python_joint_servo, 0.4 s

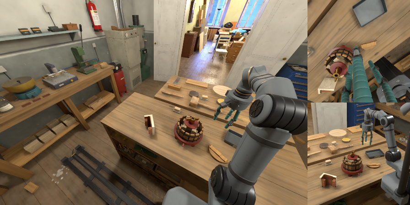R joints -3 -1 16 83 -29 97 -26, 567 32 266, 1 0 -100, 1 -100 0, 70. Torso joints 769. Base. Camera 14 209 761, 66 36 -66, 48 -88 0
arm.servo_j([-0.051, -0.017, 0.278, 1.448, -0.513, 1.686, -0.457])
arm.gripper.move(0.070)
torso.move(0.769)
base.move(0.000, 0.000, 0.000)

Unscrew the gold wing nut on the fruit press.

arm.servo_j([-0.204, -0.068, 0.315, 1.408, -0.511, 1.695, -0.274])
arm.gripper.move(0.056)
